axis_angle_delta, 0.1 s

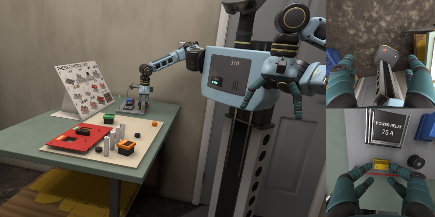R 145 -561 840, -3 -5 -100, -54 -84 6, 37, tips 18 -26 131, 19 27 131, -19 24 131, -19 -24 131. L 301 300 1092, 0 0 -100, 48 -88 0, 112, tips 19 66 131, 19 -66 131, -19 -66 131, -19 66 131. Base. Camera 896 601 1237, -59 -76 -28, -80 59 9

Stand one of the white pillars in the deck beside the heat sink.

right position: 0.0 0.0 0.0; gripper: 3.6; thumb: 0.0 0.0 0.0; index: 0.0 -0.1 0.0; middle: 0.0 0.1 0.0; ring: 0.0 -0.3 0.0
left position: 0.0 0.0 0.0
